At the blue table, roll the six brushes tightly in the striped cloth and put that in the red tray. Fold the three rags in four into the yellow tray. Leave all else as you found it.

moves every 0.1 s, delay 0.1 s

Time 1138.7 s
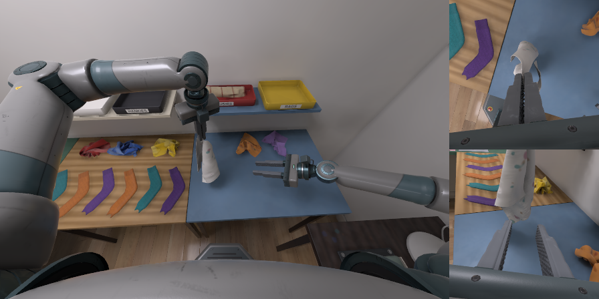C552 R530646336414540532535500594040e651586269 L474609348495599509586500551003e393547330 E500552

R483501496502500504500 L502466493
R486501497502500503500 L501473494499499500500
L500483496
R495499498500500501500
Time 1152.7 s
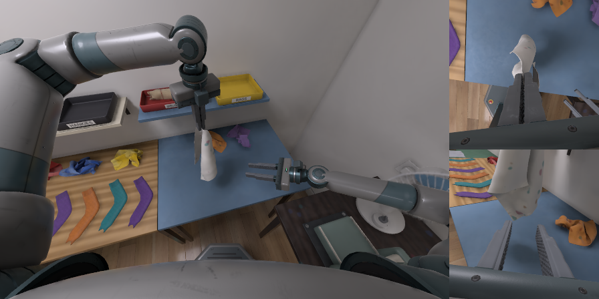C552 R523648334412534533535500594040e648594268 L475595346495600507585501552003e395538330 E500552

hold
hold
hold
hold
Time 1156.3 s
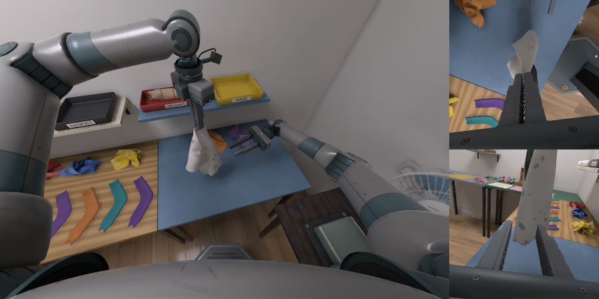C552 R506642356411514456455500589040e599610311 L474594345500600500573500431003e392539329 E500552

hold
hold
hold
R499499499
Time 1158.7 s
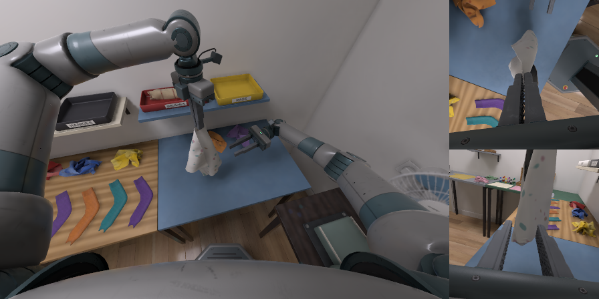C552 R506642357411514456455500589040e599610311 L474594345500600500573500431003e392539329 E500552

hold
hold
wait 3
L500499499500505500500
R500499499500499500500 L499498499500509500500
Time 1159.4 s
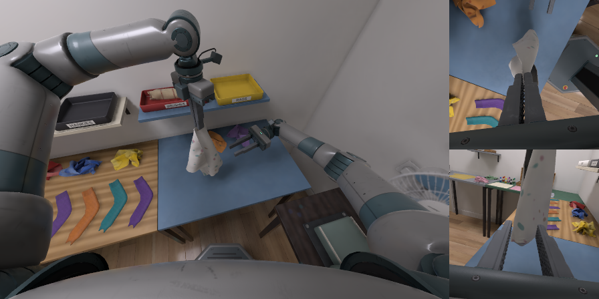C552 R506642357411514456455500589040e599610311 L474594345500600500573500431003e392539329 E500552

L499497499500513500500
R500499499500499501503 L499497499500514500500
R499499499500499501500 L499497499500516500500
L500496499500518500500
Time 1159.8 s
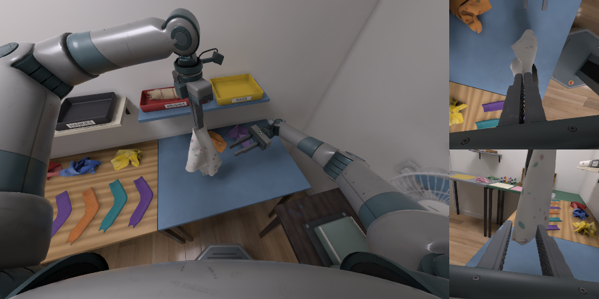C552 R506642357412513455455500589043e598610312 L474593345500600500563500422003e392540329 E500552

R500499499500499500500 L500496499500520500500
R501499499499499500500 L499496499500521500500
R501499499499499501500 L499496499500521500500
R500499499500499501503 L499496499500521500500e500499500
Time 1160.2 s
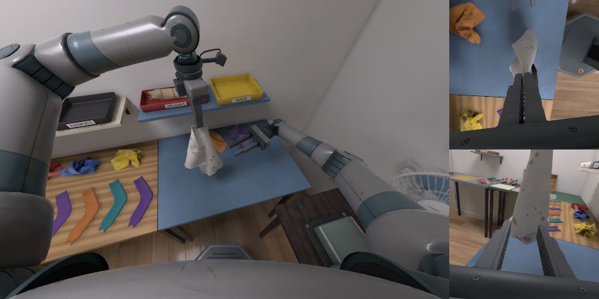C552 R506642357412513454453500588043e596610312 L474592346500600500542500409003e393540329 E500552

R500499499500498501500 L499496499500521500500e500499500
R500499499 L499495500500522500500e499494499
L499496500500522500500e500493499
R500499499500499501500 L499496500500521500500e501497500
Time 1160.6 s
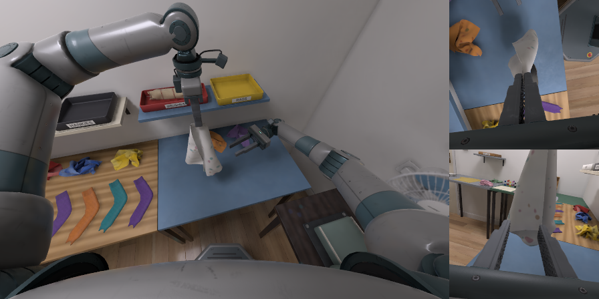C552 R506642357413511452452500588046e595610313 L474591346500600499516500401003e393539329 E500552

R500499499 L500496499500520500500e502501501
L500495499500519500500e502501501
R500499498499499500500 L500496499500519500500e499494499
R500499498 L499496499500519500500e497488497
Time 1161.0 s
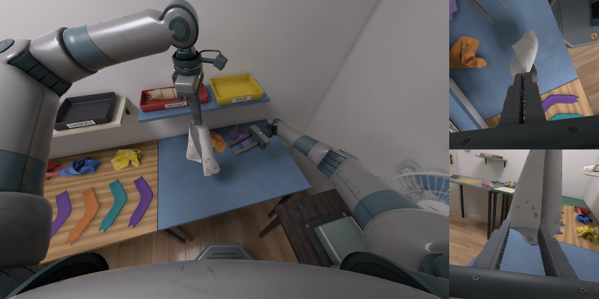C552 R506642357413510451451500587046e593610314 L474590346499600499490499400003e393538329 E500552

L499496499500519500500e499490498
R499499498500499501503 L499495500500520500500e499496499
L500495500500520499500
R499499498500499501500 L499496500500521499500
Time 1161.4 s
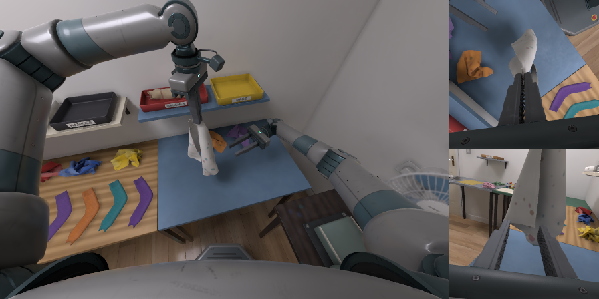C552 R506642357414510450450501587048e592610314 L473588346499600499466499406003e392534328 E500552

L499496499500520500500
R499499498500499501500 L499496499501520500500
R499499498 L500496499501520500500
L499496499500520500500
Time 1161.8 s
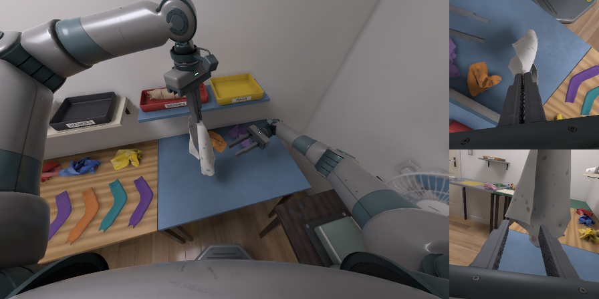C552 R506642357414509449449500586049e591610314 L473587347500600500443499418003e392535328 E500552

R499499498499499500500 L499496499500519500500
R499499498 L500496500500518500500e500493499
L500496500500517500500
R499499498500500501500 L499496499500515500500
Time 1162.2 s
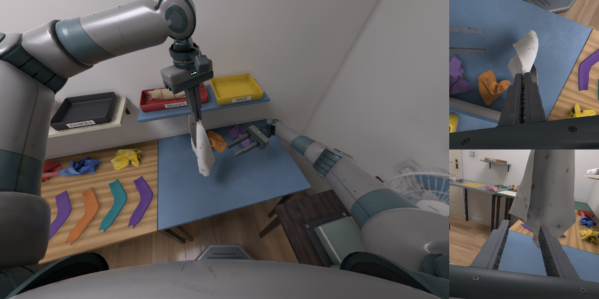C552 R506642357415508448448501585049e590610315 L473586347500600500425500434003e392535328 E500552

L499497498500514500500
R499499498 L499497499500512500500
R499499498500499500500 L500498500500510500500
L500498499500508500500
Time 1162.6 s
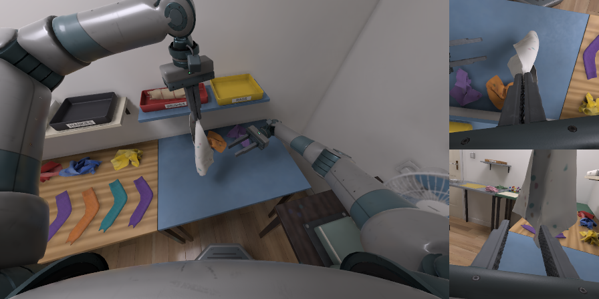C552 R505643357415507448448500585049e589611315 L473585347500600500414500449003e392534328 E500552

L500498499500505500500
hold
L500499498500501500500
hold
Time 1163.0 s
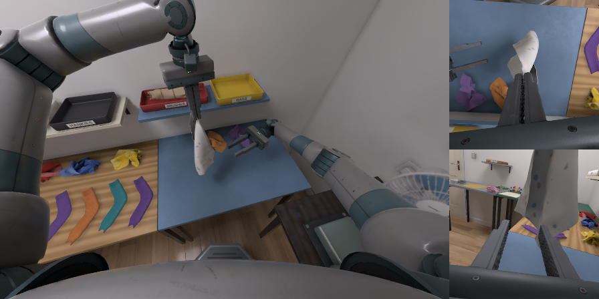C552 R505643356415507447447500585049e589610315 L473585347500600500411499455003e392534328 E500552

hold
hold
hold
R501498498
L501499499
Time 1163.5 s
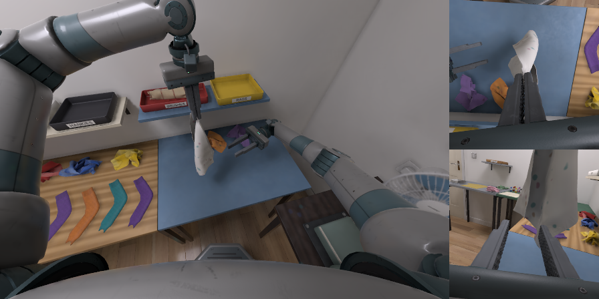C552 R505643356415507447447500585049e589610315 L473585347500600499410499456003e392534328 E500552

hold
hold
hold
hold
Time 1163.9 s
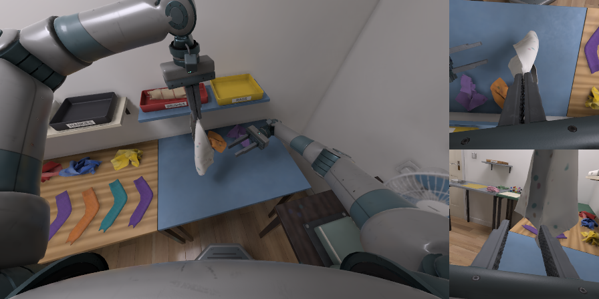C552 R506642356415507447447500585049e589610315 L473585347500600499410499456003e393534328 E500552

hold
hold
R485502488500500501500
R470506477500500501497
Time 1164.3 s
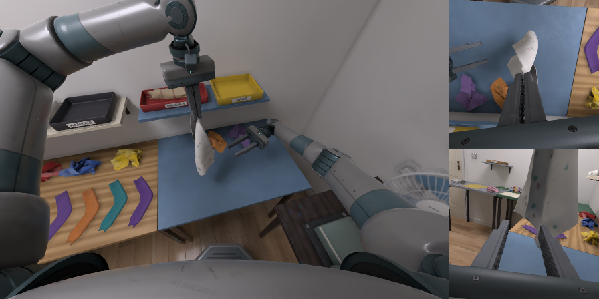C552 R505642356415507447447500585049e589610315 L473585347500600499410499456003e393534328 E500552

R459508468499500501500e496517489
R458506468499501501500e495516491 L499499498
R464504473e494512493
R472501480500500501500
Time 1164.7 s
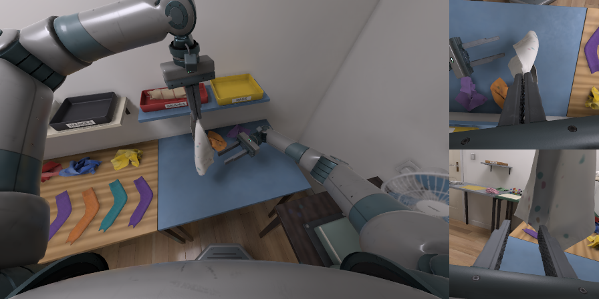C552 R491645346415505447447501585046e589616311 L473585347500600499410499456003e393534328 E500552

R479500486500500501500
R483499489499500501500
R487499491
R490499492500500501500
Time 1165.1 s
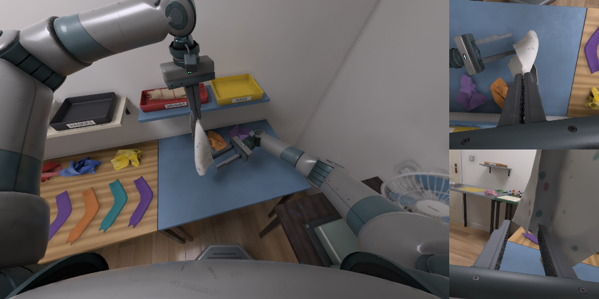C552 R484646341415504447447501585046e587619309 L473585347500600499410499456003e393534328 E500552

R494499494
hold
hold
hold
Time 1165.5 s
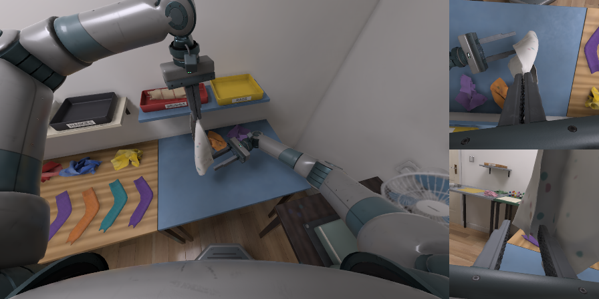C552 R481646340415503447447500585046e586620309 L473585347500600499410499456003e393534328 E500552

R500498499500500500489
R499498499500500500476
R498497500
R497497500500500500488
hold
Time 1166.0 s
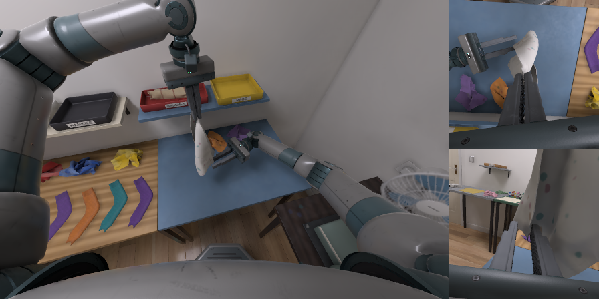C552 R481646340415503447447500585022e586620309 L473585347500600499410499456003e393534328 E500552

R498498499500500500491
R499498499
R499498499
hold
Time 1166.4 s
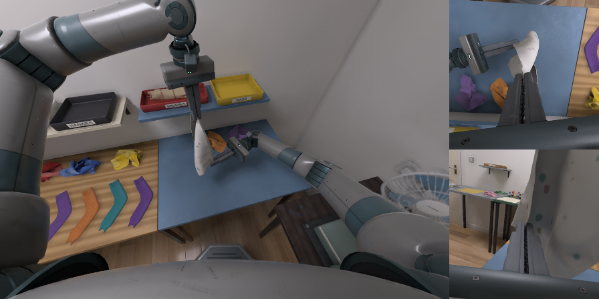C552 R480645340415503447447500585002e585620309 L473585347500600499410499456003e393534328 E500552

R500498499
R500498499
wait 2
R500499498
hold
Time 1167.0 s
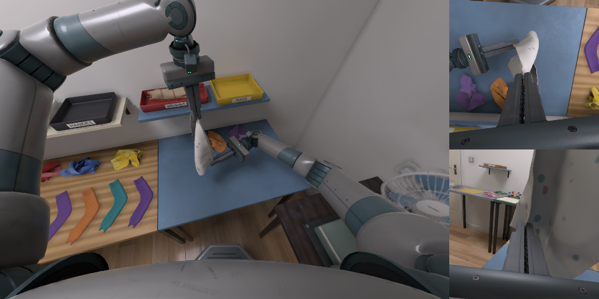C552 R480645340415503447447500585002e585620309 L473585347500600499410499456003e393534328 E500552

hold
R503498498501503497500 L499500495501499500500
R506498497502507494500 L497501491501498500500
R510497495503511491500e539492490 L495501486501498500500
R512496494504513490500e546488487 L494501482501497500500
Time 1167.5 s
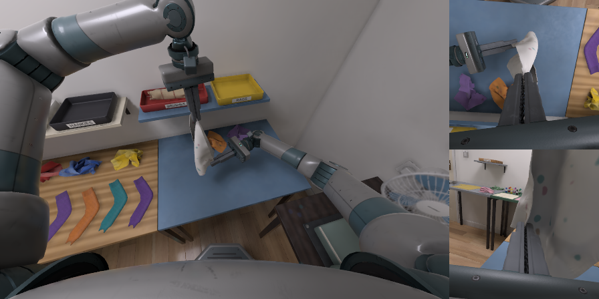C552 R481644340413508452452501588002e590619308 L472585346500600500411500454003e392534327 E500552

R514495494505514488500 L493502481501496500500
R515496494505516487500 L492503480501496500500
R516496494505517486500 L492504481501496500500
R516496495505517486500 L493505483501496501500
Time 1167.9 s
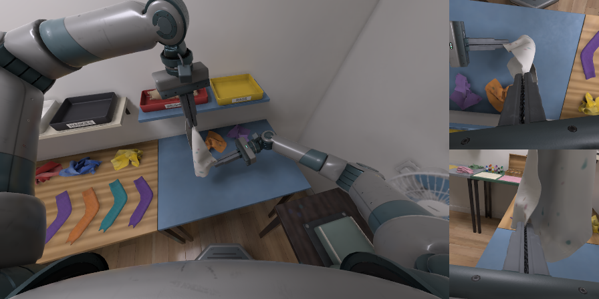C552 R486643338408525470469502595002e607614303 L470586339500600502413501450003e388535326 E500552

R516495495504517486500 L494505486501495501500
R516495495504516487500 L496505490501496501500
R515496495503516488500e529459501 L497505495501496500500
R514496495502515488500 L498506500502496500500
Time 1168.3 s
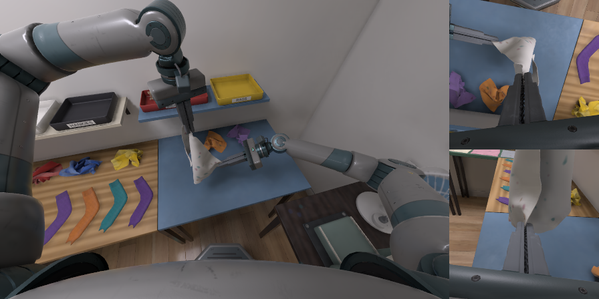C552 R492642337410542491490501600002e623603299 L468589335499600503416501446003e386535325 E500552

R514496495501515488500 L498507506502496500500
R513495494500514488500e513468505 L498508510502496500500
R512495494499514488500e509485499 L497508513501496500500
R512495494498515488500e505499495 L497509516502496500500
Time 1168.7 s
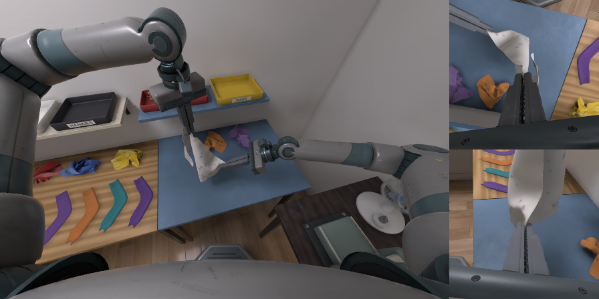C552 R497641335416554507508500600002e630588301 L467592338498600505419502441003e385536325 E500552

R513496495497516488500e502505495 L497510518502497500500
R513496496497516488500e500506498 L497511519502497500500
R513496497497516489500 L497511519502496500500
R513496496497516489500 L497512519502496500500
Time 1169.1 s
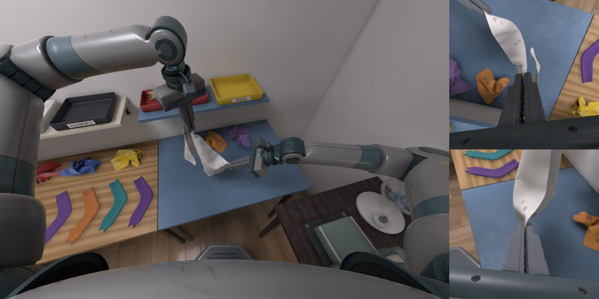C552 R502639333428567520527500596002e632588299 L466596345498600507422503438003e385539325 E500552

R513495496496516489500 L499512519502496500500
R513495495495516489500 L501513519502496500500
R513495495495515489500 L506514521502496500500e510507506
R514496495495515489500 L510515524502496500500e514508508
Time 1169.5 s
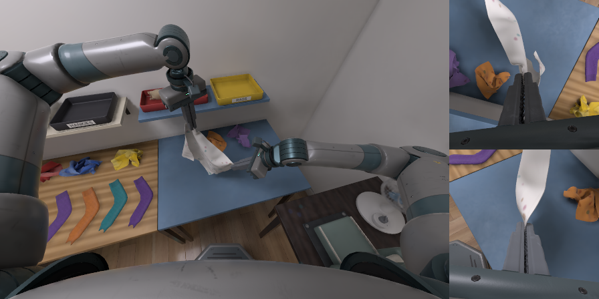C552 R507638332443577529546501589002e629590301 L466600352498600509425504434003e386542326 E500552

R514496495494516489500 L515515525502496500500e519507510
R514496494493516489500 L519517526502496500500
R513496494492516490500 L523517525502497499500
R513496494492515490500 L524517524502497499500
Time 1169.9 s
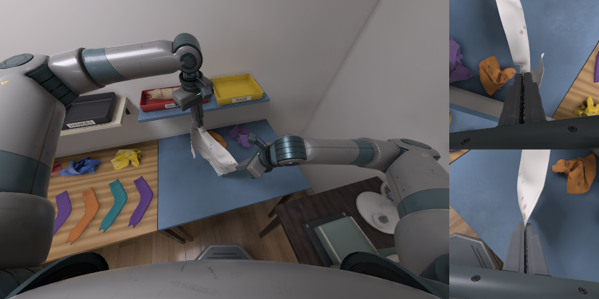C552 R512637330459586532562500578002e623589307 L472606362497599510428505430003e392545329 E500552

R513496494492515491500 L525517521502496499500
R513496494492514492500 L526516518503496500500
R513496494491514493500 L527517514503496500500
R513496495491514493500 L528516512502496500500
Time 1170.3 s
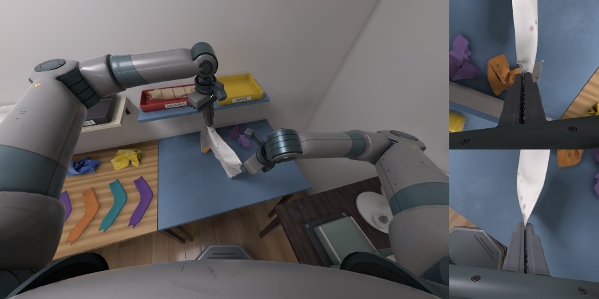C552 R517636328474592529576500566002e617587313 L481613370497599512432506427003e402549333 E500552

R513496495491515493500 L531518511502496499500
R513496494490515494500 L534519511502497499500
R513496494489515494500 L537520511502497499500
R513496495489515495500 L538519511502496500500
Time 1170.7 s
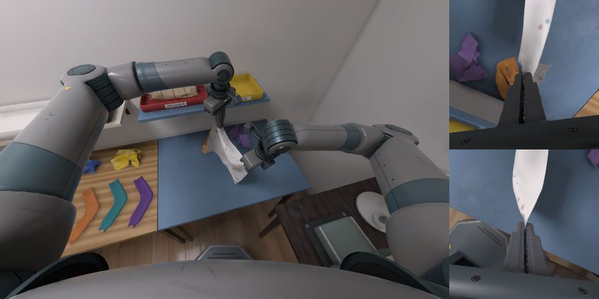C552 R522634327486597521586501550002e613584317 L493620374497599513435508424003e413553336 E500552

R512496495489515495500 L538519510502496500500e541511505
R512496494490514495500 L538518510503496499500e541510504
R511496494491513495500e499492504 L535516509503497499500e538509503
R509497495492512496500e501488504 L531515508502497499500e536510501
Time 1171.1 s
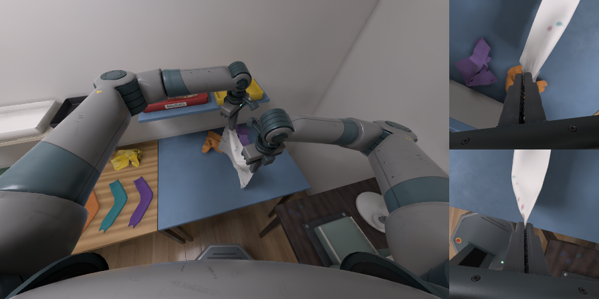C552 R526634325495599509594501534002e611582318 L507628378496599515439510421003e428557338 E500552

R508496496493510497500e502487503 L526512506
R506497496494508497500 L521510505501498499500
R504498497496505498500 L513506503
R501498498498503499500 L506502501
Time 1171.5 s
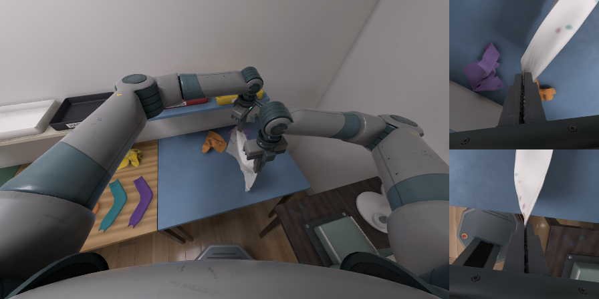C552 R529632324500600501598500522002e612578319 L516632381496599516441511420003e439560339 E500552

L500500500501500500500
hold
hold
hold
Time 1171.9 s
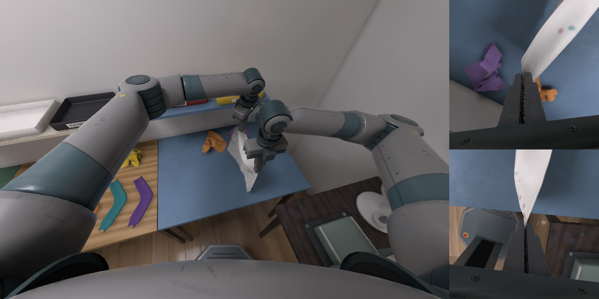C552 R529632324500600500598500520002e612578319 L517632381496599517441511420003e441560339 E500552

hold
R499500499
R498500500
hold
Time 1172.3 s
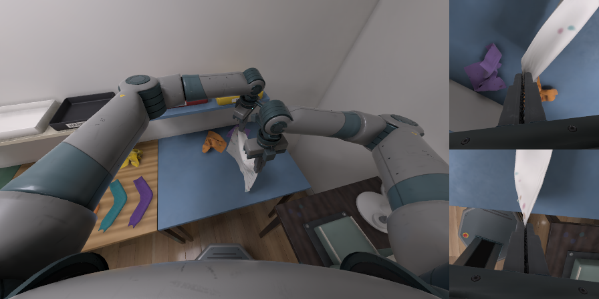C552 R529632324500600500598500520002e612578319 L517632381496599517441511420003e441560339 E500552

hold
hold
hold
hold
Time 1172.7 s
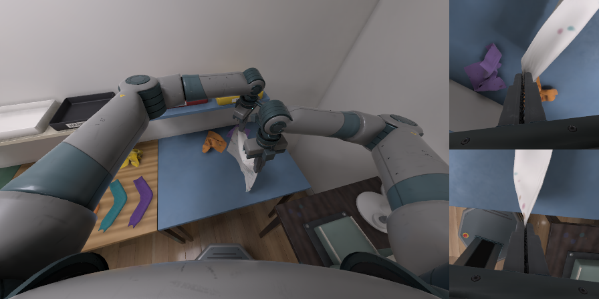C552 R529632324500600500598500520002e612578319 L517632381496599517441511420003e441560339 E500552

hold
hold
hold
hold
hold
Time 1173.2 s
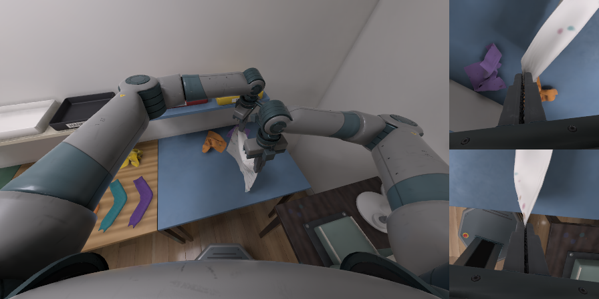C552 R529632324500600500598500520002e612578319 L517632381496599517441511420003e441560339 E500552

R499500498 L499500499
R500507497 L500507500
R501514496 L500516501
R502521495 L500523502
R501523495 L499526502
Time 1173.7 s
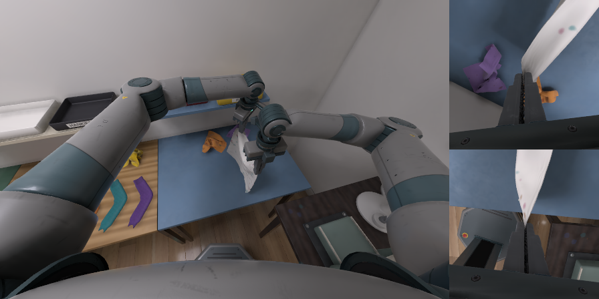C552 R530636323500600500598500520002e612580319 L518636382496599517441511420003e441562338 E500552

R496524495 L495526500
R490522496 L490525497
R482520495 L482523496
R477518494 L477521495
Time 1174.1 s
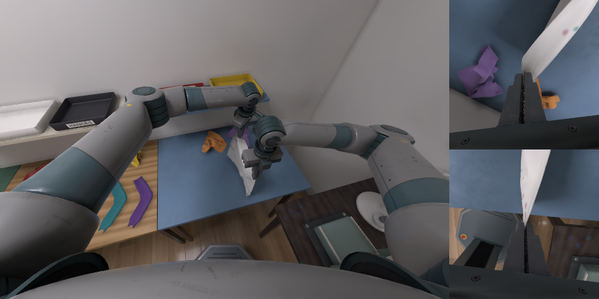C552 R528644322500600500598500520002e611585317 L515646382496599517441511420003e441568338 E500552

R474517494 L474519494e477509498
R474515494 L473515494
R473513493 L472513493
R471512493 L471512492
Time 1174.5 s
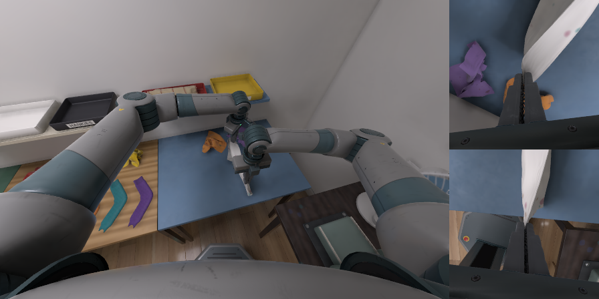C552 R520651320500600500598500520002e604591319 L507653381496598517441512420003e433571337 E500552

R469512492 L469512492
R467513492 L467512493
R466515492 L466515493
R464516491 L465517492
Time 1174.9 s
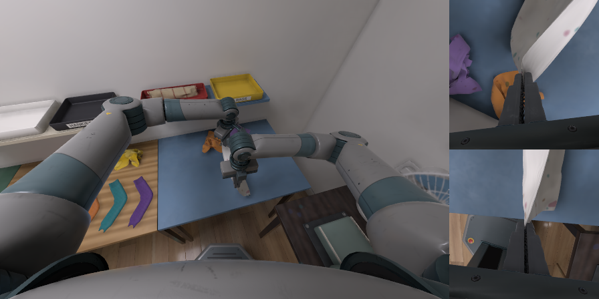C552 R508656318500600500598500520002e593596322 L496658378496598517441512420003e422574336 E500552

R463518491e465514504 L464519491
R463520491e465514502 L462520491
R464520491e466515500 L463520491
R465520491e467515499 L465520491
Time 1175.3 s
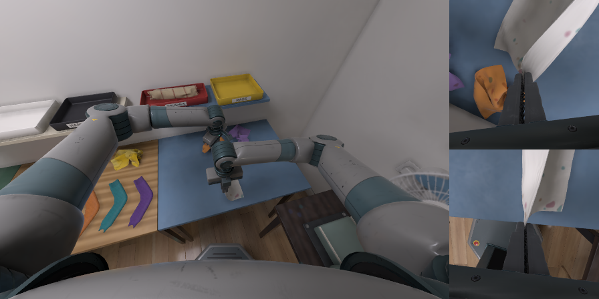C552 R495663315501600499598499520002e580602324 L483665376496599517441512420003e411578333 E500552

R466519492 L467519492
R468519492 L468518493e476506490
R469519492 L469518493e478505490
R470518492 L470518493
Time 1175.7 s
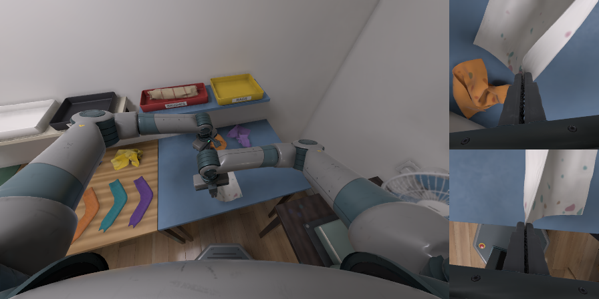C552 R483671313501600499598499520002e568607323 L471672373496599517441512420003e400580329 E500552

R472517493 L472516493
R475516493 L474515493
R479513495 L479512494
R484510496 L484510495
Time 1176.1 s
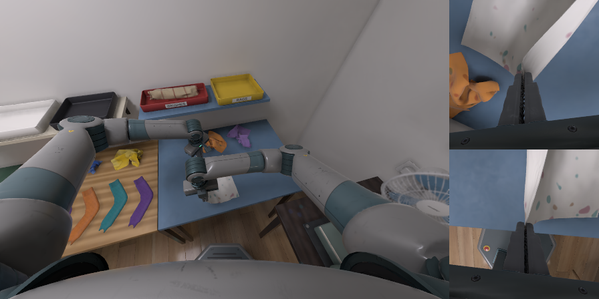C552 R473677311501600500598499520002e557611321 L461679371496599517441512420003e393583325 E500552

R491506497 L492505497
R497502498
L500499499
hold
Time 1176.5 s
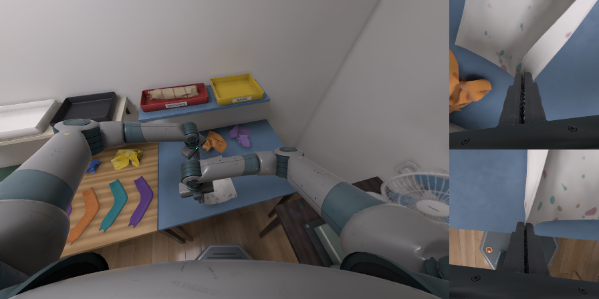C552 R470680310500600500598500520002e553613320 L458681370497599517441511420003e390584323 E500552

hold
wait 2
R502499499 L501498500
L502498500
hold
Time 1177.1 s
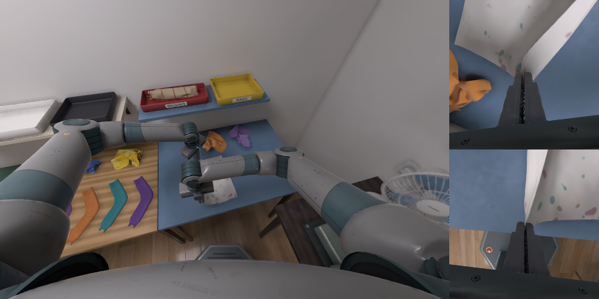C552 R470680310500600500598500520002e553613320 L457681370496599517441511420003e389584323 E500552

R502499499
hold
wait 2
R506499501499500503500 L505499501500499500500
R512499503499499506500 L510499502
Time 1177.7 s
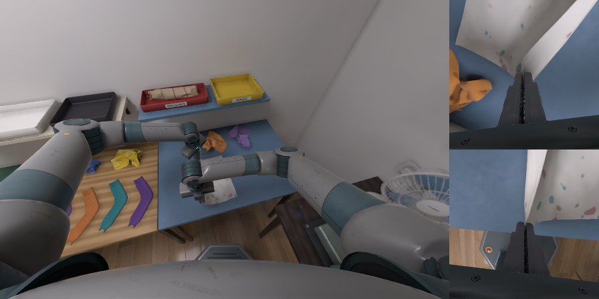C552 R470679310500600500598500520002e554613320 L458681371496599517441511420003e390584323 E500552

R519499505498499510500 L515499504500498500500
R523499506498498511500 L518499505
R524499507497498512500 L519499506501498500500
R523499507497498512500 L519499505501498500500
